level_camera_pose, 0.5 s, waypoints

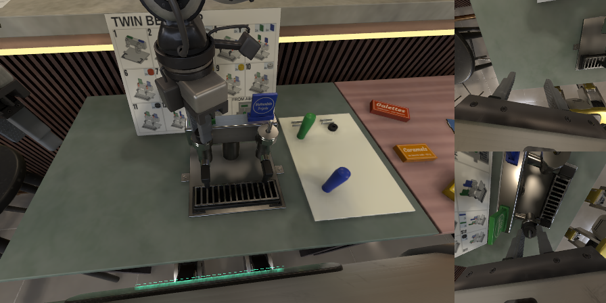R -49 251 223, 1 100 0, 58 0 -82, 25. L -302 217 179, 0 100 0, 97 0 -24, 59. Base. Head -6 55. Camera 427, 0 82 57, 100 0 0
R488563306501600500558500418025 L425554295500600500597500476059 B500500500 E500500

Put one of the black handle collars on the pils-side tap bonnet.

R488562306500600500558500418040 E499500
